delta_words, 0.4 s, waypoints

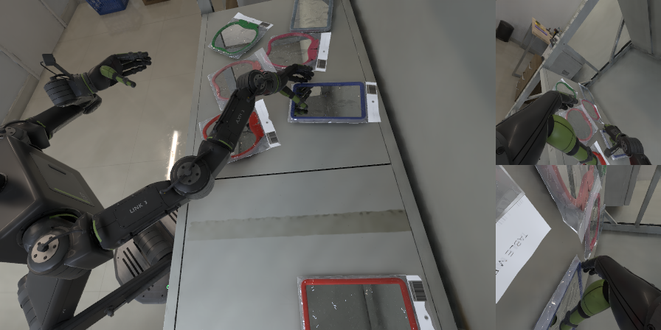R 65 626 566, 75 65 -14, 14 6 99, 96, tips 14 -12 123, 21 107 124, 4 106 125, -13 107 122, -28 104 102. L -415 446 576, 97 20 -13, -13 -3 -99, 96, tips 15 12 123, 21 -106 124, 4 -106 125, -13 -107 122, -28 -104 102. Camera 648, -17 88 45, 98 19 0

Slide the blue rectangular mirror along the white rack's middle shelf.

R left 2 down 3 near 72 cw 1 tipleft 1t501500500i501499501m500500500r500500500 L right 1 near 1 tipaway 0
